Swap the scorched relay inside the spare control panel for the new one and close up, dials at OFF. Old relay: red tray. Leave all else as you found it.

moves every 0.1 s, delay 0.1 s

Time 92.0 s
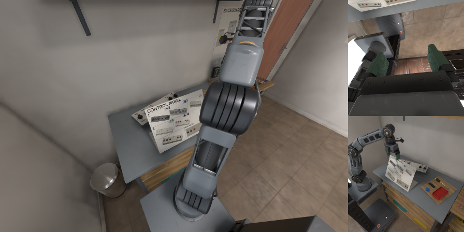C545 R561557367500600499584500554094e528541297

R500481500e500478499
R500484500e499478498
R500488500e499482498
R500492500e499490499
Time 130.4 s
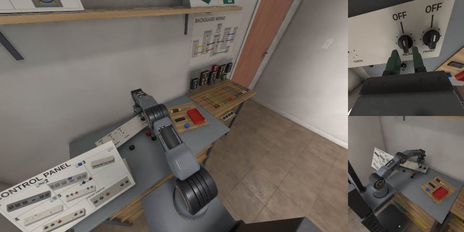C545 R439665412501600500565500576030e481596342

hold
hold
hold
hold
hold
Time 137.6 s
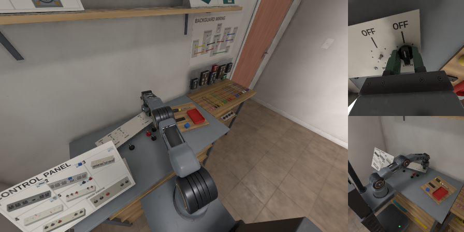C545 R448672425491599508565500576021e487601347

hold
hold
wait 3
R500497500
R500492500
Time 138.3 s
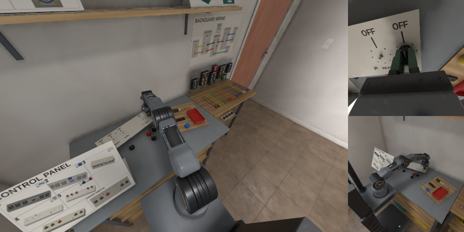C545 R448672425491599508565500576013e487601346

R502480498
R506471495
R517478486
R527489477
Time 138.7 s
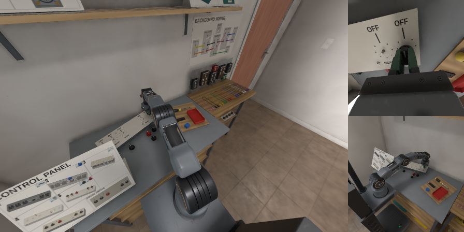C545 R450664424491599509565499576013e489590344

R533499470
R534507469
R529521475
R522534481
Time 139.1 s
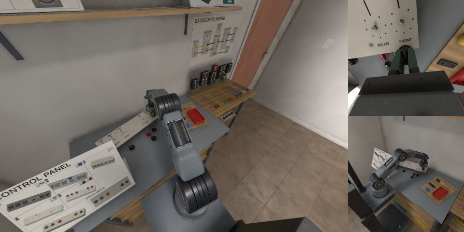C545 R463665412490599509565500576013e496574338

R515542487
R511542490
R506536494
R503529498
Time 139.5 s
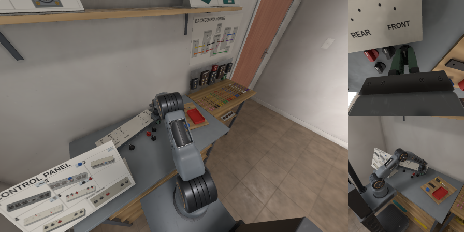C545 R469683406491599508565500576013e496579341

R501518500
hold
hold
R500502500500500500511
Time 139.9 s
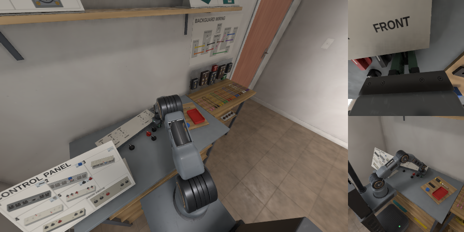C545 R469687406491599508565500576013e496581343

hold
hold
hold
hold
hold
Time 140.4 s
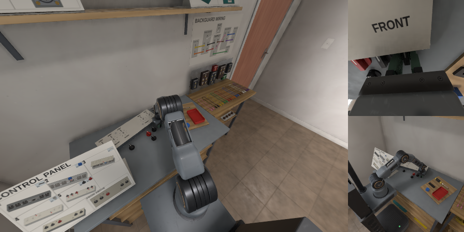C545 R469688406491599508565500576024e496581343

R500495500500501500522
R503482501500504500500
R510469502500513501500
R523464504499530502500
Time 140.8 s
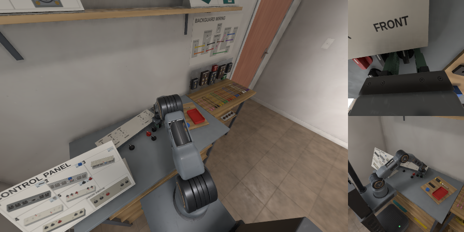C545 R471681407491599509571500570046e497577341

R534467508499544503500
R538473513499550504500
R538479520500551505500
R537487528500552506500
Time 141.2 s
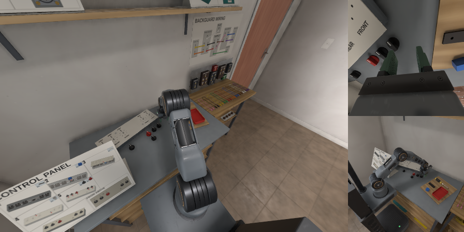C545 R484670411493599513598504520046e505570338

R535493534501552507500
R532498539501551508500
R527500543501551508500
R518502546502550509500
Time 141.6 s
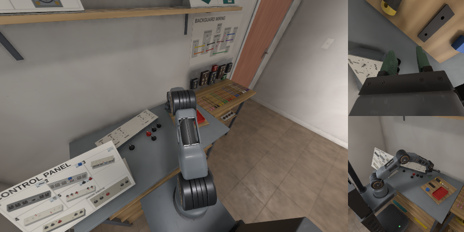C545 R498667425495598519585514449046e511578344

R510505545502546508500
R504510537502537507500
R501513525502524505500
R499510512501511502500
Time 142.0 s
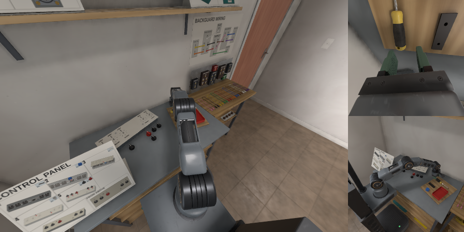C545 R502670442497597523539522411046e512594351

R499505503501503501500
hold
hold
hold
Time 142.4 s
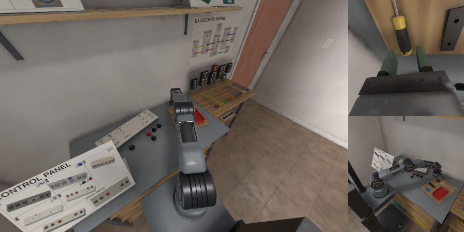C545 R502672444497597524533524409046e512596352

hold
hold
R499511504501499499500
R498521508503498499500
R497526509503498500500
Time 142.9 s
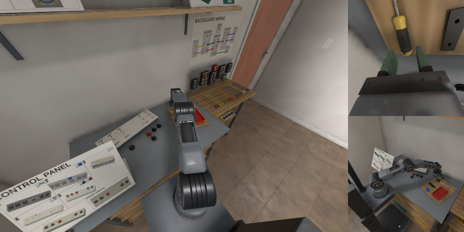C545 R501677445498597526535525410046e511600353

R498521508502498500500
R499519506
R500516505
R500510503
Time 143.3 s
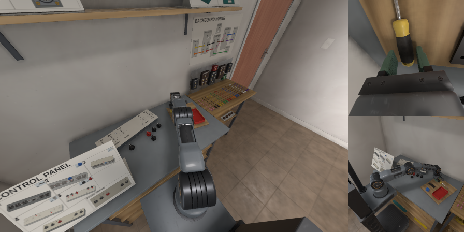C545 R501684448497596527537526411046e511610355

hold
hold
R500502500500500500460
R500502500500500500460
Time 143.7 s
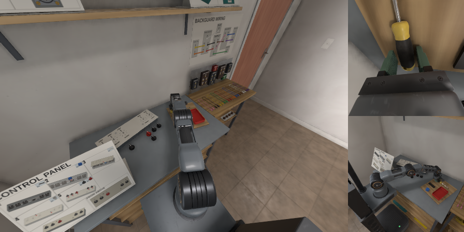C545 R501685448497596527537526411046e511611355

R500502500500500500460
R500501501501500500460
R500500500
R500500500500500500500
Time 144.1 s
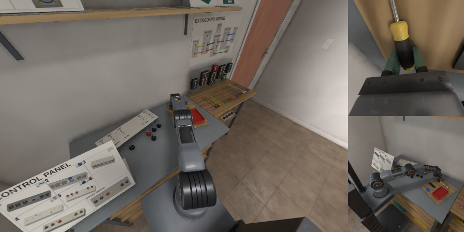C545 R501686448497596528537527411033e511610355

R500498500
R500485500
R498471498500500501500
R489466487496500504500
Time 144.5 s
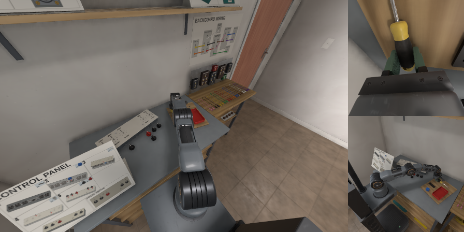C545 R500678447496596527536527411033e511606354

R479470474492499508500
R471474464490498511500
R467476458488498513500
R464477455487498514500
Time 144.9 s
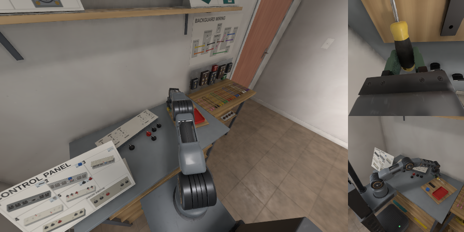C545 R490669435482597515534520408033e509589349

R463477455486497514500
R464477455486497514500
R465477455486497514500
R465477455486498514500
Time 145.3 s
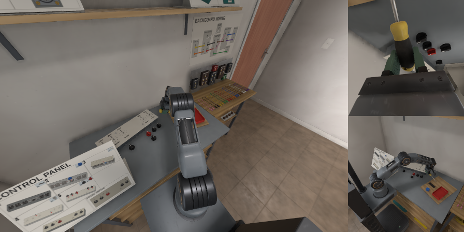C545 R475660416464593496535509407033e507576343

R466479458487498513500
R474490468489498510500
R484504479493498507500
R493518491
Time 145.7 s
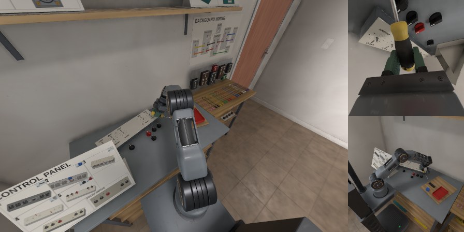C545 R465655403451585482536501407033e506572339

R498524497499500501500
R499517500
hold
hold
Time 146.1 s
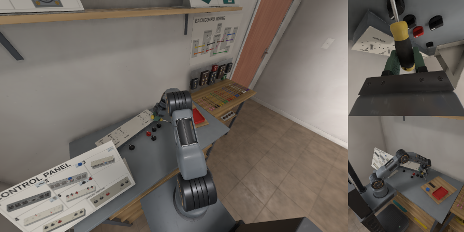C545 R464662402450584481536500407033e505575341

hold
R511495504501500496508
R522490508503500493500
R524486509504500491500
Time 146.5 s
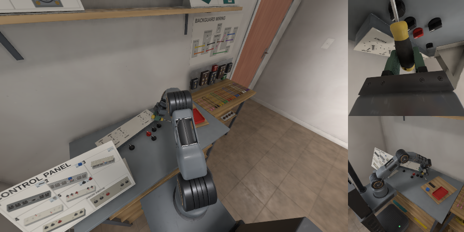C545 R468660403454587482536500407033e506573341

R520486507503500491500
R517486507503500490500
R517487507503500490500
R518488507504500491500
